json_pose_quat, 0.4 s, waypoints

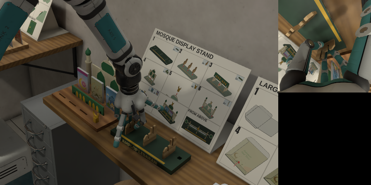R 574 -16 49, 15 3 -99, -8 100 2, 19, tips 0 -17 147, 113 -37 129, 11 14 146, -11 14 147, -110 -36 131. Base. Camera -108 -725 811, 59 59 -54, 73 -69 4
{"arm": {"position": [0.574, -0.016, 0.049], "rotation": [0.075, -0.037, 0.996, 0.012], "gripper": 0.019, "thumb": [0.000, -0.017, 0.147], "index": [0.113, -0.037, 0.129], "middle": [0.011, 0.014, 0.146], "ring": [-0.011, 0.014, 0.147], "little": [-0.110, -0.036, 0.131]}, "base": [0.000, 0.000, 0.000]}

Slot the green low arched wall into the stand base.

{"arm": {"position": [0.566, -0.011, 0.107], "rotation": [0.071, -0.032, 0.997, 0.012], "gripper": 0.015, "thumb": [0.000, -0.014, 0.146], "index": [0.112, -0.037, 0.130], "middle": [0.010, 0.013, 0.145], "ring": [-0.009, 0.012, 0.146], "little": [-0.112, -0.037, 0.129]}}
